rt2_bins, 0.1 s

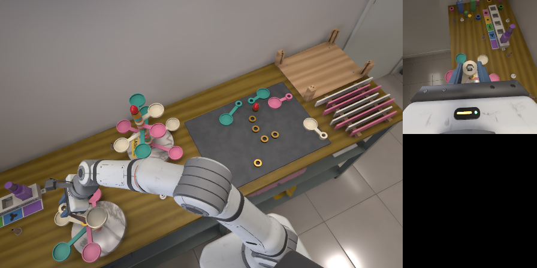R 437 536 327, 5 71 -71, 100 -7 1, 33. Base. Camera 33 199 1193, 46 -17 -87, -42 -91 -5

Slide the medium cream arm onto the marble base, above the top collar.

0 128 129 124 128 128 127 190 128 128 128
